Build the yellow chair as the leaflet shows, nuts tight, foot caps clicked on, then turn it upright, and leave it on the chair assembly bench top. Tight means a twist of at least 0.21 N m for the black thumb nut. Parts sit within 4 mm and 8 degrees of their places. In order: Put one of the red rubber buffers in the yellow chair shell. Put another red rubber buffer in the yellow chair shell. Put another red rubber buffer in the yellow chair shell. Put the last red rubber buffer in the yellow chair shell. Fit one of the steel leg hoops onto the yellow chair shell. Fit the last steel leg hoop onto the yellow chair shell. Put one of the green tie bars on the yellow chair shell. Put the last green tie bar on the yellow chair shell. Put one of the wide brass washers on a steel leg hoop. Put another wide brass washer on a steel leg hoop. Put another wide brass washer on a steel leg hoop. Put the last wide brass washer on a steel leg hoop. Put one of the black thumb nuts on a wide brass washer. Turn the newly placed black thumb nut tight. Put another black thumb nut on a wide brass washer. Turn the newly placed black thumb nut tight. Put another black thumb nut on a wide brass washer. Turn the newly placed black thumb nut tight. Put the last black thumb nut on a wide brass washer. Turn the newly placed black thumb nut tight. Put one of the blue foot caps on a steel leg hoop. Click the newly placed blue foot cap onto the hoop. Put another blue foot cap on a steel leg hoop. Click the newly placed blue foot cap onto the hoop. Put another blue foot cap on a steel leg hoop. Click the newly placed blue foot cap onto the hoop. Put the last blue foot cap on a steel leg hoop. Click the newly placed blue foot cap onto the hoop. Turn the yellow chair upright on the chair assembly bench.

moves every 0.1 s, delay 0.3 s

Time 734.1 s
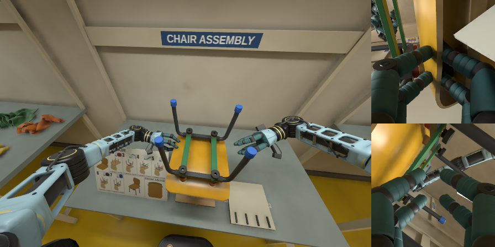C544 R554603321406524478492417445016t519484631i519516631m481516631r481484631e616559263 L488629345596517478485598512001t518510630i519493630m481494630r481511630e412584292

R514547501477522506500
R509530499485514503500
hold
hold
R500501499499501500500
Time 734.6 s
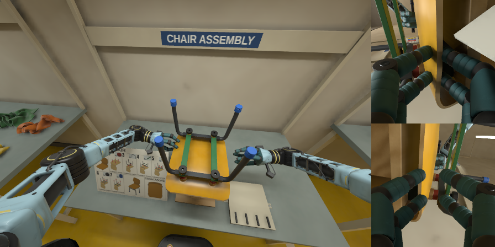C544 R560626325401507510492401489016t519484631i519516631m481516631r481484631e614571261 L488629345596517478485598512001t518510630i519493630m481494630r481511630e412584292

hold
hold
R492499500
R484499501
R476499502
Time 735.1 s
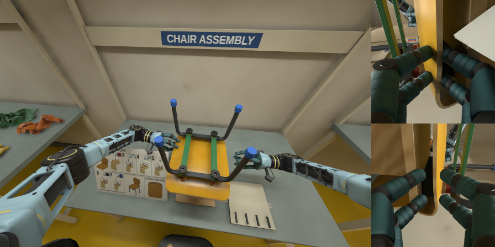C544 R561630325401507516492400497016t519484631i519516631m481516631r481484631e614573260 L488629345596517478485598512001t518510630i519493630m481494630r481511630e412584292

R474498503
R476497502
R479496502
R482496501 Li500533478m500534476r500459464
R484496501
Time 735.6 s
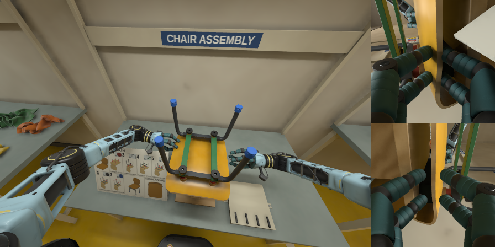C544 R554630326401507515492400497016t519484631i519516631m481516631r481484631e613574261 L488629345596517478485598512001t518510630i519493630m481494630r481511630e412584292

R489497500
hold
hold
hold
hold
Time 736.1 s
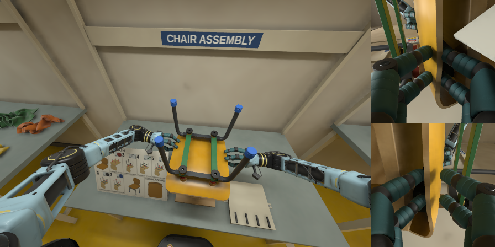C544 R548629327401507515492400497016t519484631i519516631m481516631r481484631e613573262 L488629345596517478485598512001t518510630i519493630m481494630r481511630e412584292

hold
hold
R499499499
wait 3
R500501499t500505500i500495500m500495500r500505500
R500502499
Rt500506500i500495500m500495500r500505500
Rt500501500i500495500m500495500r500499500
Ri500495500m500495500
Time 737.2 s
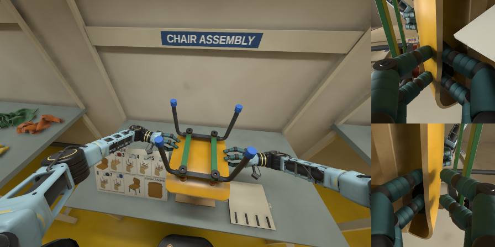C544 R547629327401507516492400497015t519484631i519516631m481516631r481484631e613573262 L488629345596517478485598512001t518510630i519493630m481494630r481511630e412584292

Ri500498500m500495500
Rt500507497i500493497m500493497r500509497
Rt500518491i500478487m500479487r500525487
Rt500526485i500465475m500466475r500536476
Rt500527483i500463471m500463471r500538473
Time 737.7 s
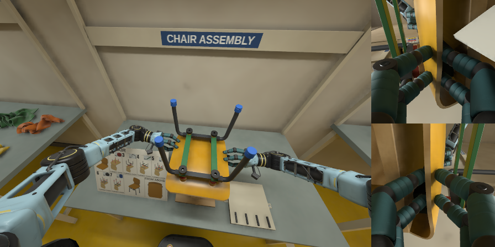C544 R547629327401507516492400497005t519488632i519509631m481508632r481486631e612574262 L488629345596517478485598512001t518510630i519493630m481494630r481511630e412584292

R501498498m500464472r500537473 L500498499
R501495498 L500494499
R501489498i500464472 L500488499
R501481498m500465472 L500481499
R500472498 L499472498
R500464498i500467474 L499465497i500530479r500459463
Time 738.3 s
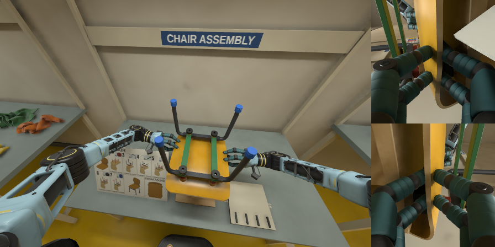C544 R547629327401507516493400497000t519490630i519506630m481506630r481490630e612574262 L488628345596517478485598512001t518510630i519493630m481494630r481511630e412584292

R499459498 L498459497
R500454498e510479493 L498455498
R500454498e510477491 L498454499
R500454498 L499455498
R500459498 L499459498
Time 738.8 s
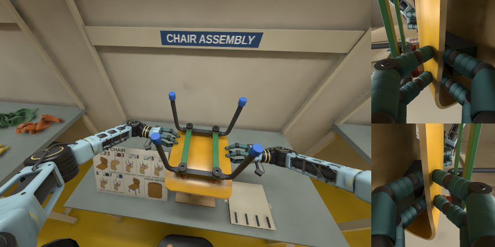C544 R547619326402507516492400496000t519489631i519505629m481506630r481490630e616568258 L488618345596517478485598512001t518511630i519494630m481493630r481511630e406580291

R500464498 L498463498
R500470498 L498470498
R500477498 L498477498
R500484498 L498484498
R500490498
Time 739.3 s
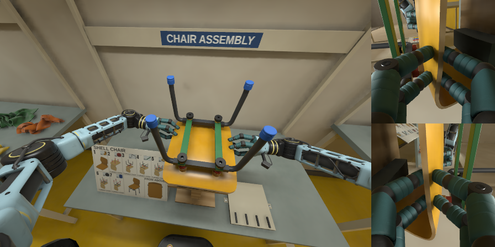C544 R547603327402507516492400496000t519489631i519505629m481506630r481490630e620561254 L488602345596517478485598512001t518511630i519494630m481493630r481511630e401574290

hold
L499497498
Ri500468475r500537472
hold
B500500499
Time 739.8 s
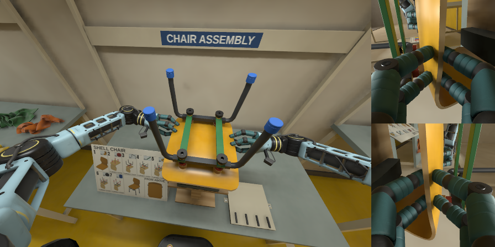C544 R547599327401507516492400496000t519489631i519505629m481506630r481490630e621559252 L488598345596517478485598512001t518511630i519494630m481493630r481511630e399571290

B504498494
Li500529480m500534477 B510494483
B517489470
B523485458
B529481447
B534477437
B538474430
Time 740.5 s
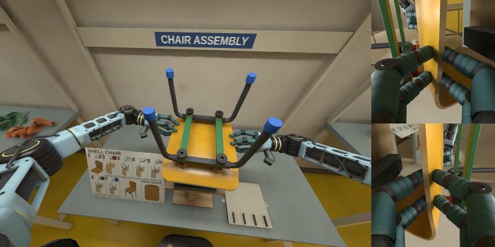C544 R548598327402507516492400496000t519489631i519505629m481506630r481490630e622559253 L489598345596517478486598513001t518511630i519494630m481493630r481511630e401572291

B541472424
B542471420
B543470418
B543470419
B542470422
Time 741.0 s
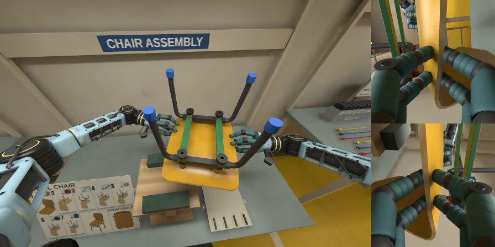C544 R547599327401507516492400496000t519489631i519505629m481506630r481490630e624559250 L488598345596517478486598512001t518511630i519494630m481493630r481511630e404572295

B540472426
Ri500468477 B536475433
B532479441
B526483452
B520487463
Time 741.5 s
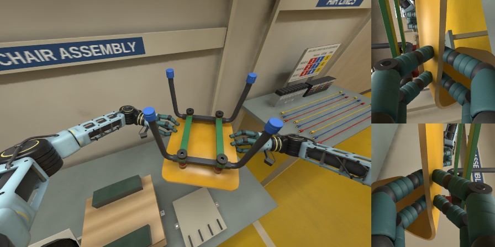C544 R547599326401507516493400496000t519489631i519505629m481506630r481490630e621559251 L488598344596517478485598512001t518511630i519494630m481493630r481511630e399571289

B513492475
B507496488
hold
hold
hold
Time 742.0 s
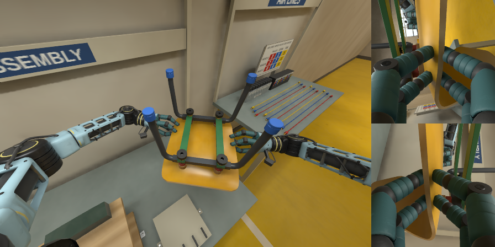C544 R547599326401507516493400496000t519489631i519505630m481506630r481490630e620559251 L488598344596517478485598512001t518511630i519494630m481493630r481511630e398571289

hold
hold
R500498499501500500500 L500497498501500500500t500472482i500529481m500534476
R499498498503500500500 L499496497503500500500
R498498497506500500500 L497495497506500500500
